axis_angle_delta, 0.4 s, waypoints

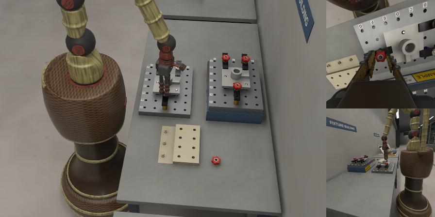R 403 21 122, -1 0 -100, 25 97 0, 37. Base. Camera 494 -1280 1427, -5 67 -74, 100 8 0

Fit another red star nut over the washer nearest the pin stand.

position: -0.1 0.0 -0.4; rotation: 0.02 -1.00 -0.04 0.1; gripper: 2.7
base: 0.0 0.0 0.0
